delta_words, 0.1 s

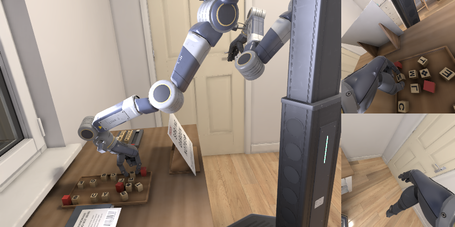R 327 216 1304, 0 100 0, -46 0 89, 96, tips 15 -12 123, 21 106 124, 4 106 125, -13 107 122, -28 104 102. L -204 521 811, 0 100 0, -94 0 -34, 13, tips 16 -27 124, 15 -66 126, 6 -43 74, -10 -40 66, -22 -39 59. Base. Camera 550, -4 34 94, 99 10 0

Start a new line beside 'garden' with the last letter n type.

R right 0 tipaway 0 L right 0 close 3t499498501i500506500m500499500r500500500l500500500 B500500500
